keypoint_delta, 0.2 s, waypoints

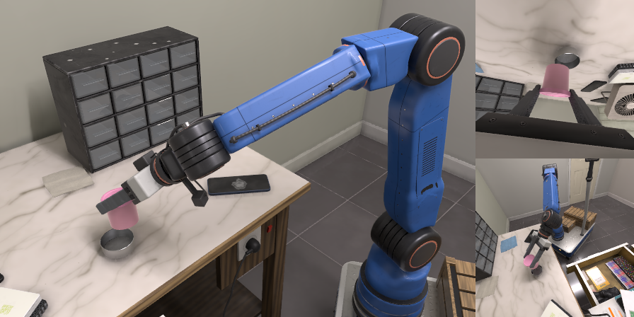R -263 571 712, -71 63 31, -46 -8 -88, 74. Camera 1451, 0 55 83, 100 1 0

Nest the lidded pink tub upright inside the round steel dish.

R501509482478478499495489500
